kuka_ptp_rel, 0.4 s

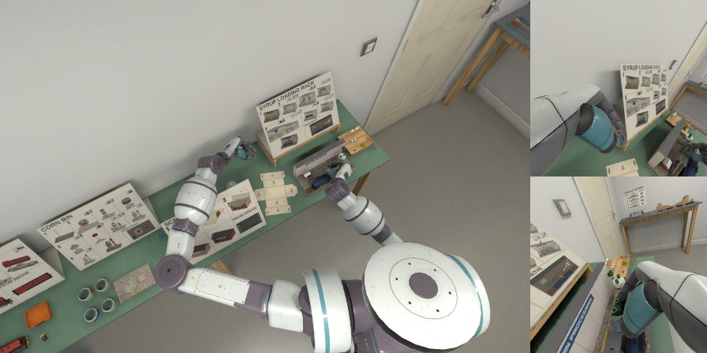R joints 30 12 -40 109 -25 -91 120, 695 -33 941, 64 30 -70, 36 -93 -6, 20, tips 21 29 153, 23 83 154, 9 55 81. L joints 70 72 -63 95 111 -38 22, 720 358 1120, 0 -71 -71, -100 0 0, 0, tips 22 -44 153, 24 -72 155, 9 -55 93. Torso joints 551. Base. Camera -15 329 2392, 43 -1 -90, -10 -99 -4

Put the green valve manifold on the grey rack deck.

R: PTP_REL {A1 0.01, A2 0.08, A3 0.16, A4 0.57, A5 0.11, A6 -0.40, A7 -0.32}
R: GRIP(24.2)
R: SET_thumb({thumb_x -0.1, thumb_y 2.0, thumb_z 0.0})
R: SET_index({index_x -0.1, index_y 1.7, index_z -0.1})
L: PTP_REL {A1 0.04, A2 0.00, A3 -0.01, A4 0.04, A5 -0.06, A6 0.00, A7 0.07}
